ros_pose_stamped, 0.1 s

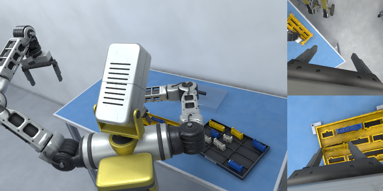R 457 -24 55, 27 -21 -94, -61 -79 0, 79. L 347 328 439, 0 0 -100, 0 100 0, 110. Base. Camera -566 -153 927, 82 8 -57, -2 -99 -17
right_pose: {position: {x: 0.4574, y: -0.0237, z: 0.0547}, orientation: {x: 0.932, y: -0.317, z: 0.164, w: 0.058}}
right_gripper: {position: 0.0792}
left_pose: {position: {x: 0.3470, y: 0.3276, z: 0.4395}, orientation: {x: -0.001, y: 1.000, z: 0.000, w: 0.000}}
left_gripper: {position: 0.1100}
base: {forward: 0.0000, left: 0.0000, turn_left: 0.000}

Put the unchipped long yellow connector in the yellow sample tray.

right_pose: {position: {x: 0.4579, y: -0.0241, z: 0.0539}, orientation: {x: 0.936, y: -0.318, z: 0.138, w: 0.051}}
right_gripper: {position: 0.0694}
